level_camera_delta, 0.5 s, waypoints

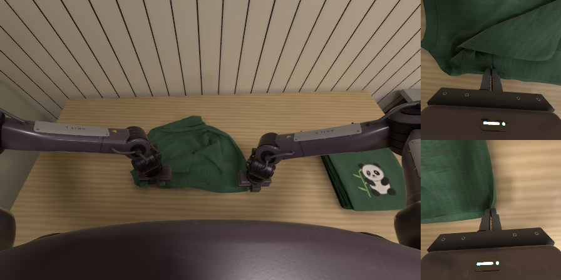R 159 717 219, 0 100 0, 100 0 2, 2. L -197 700 232, 0 100 0, 100 0 1, 2. Base. Head 0 58. Camera 736, 0 85 53, 100 0 0

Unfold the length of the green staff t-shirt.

R510479517500495499499 L512470487500495500498 B500500500 E499500
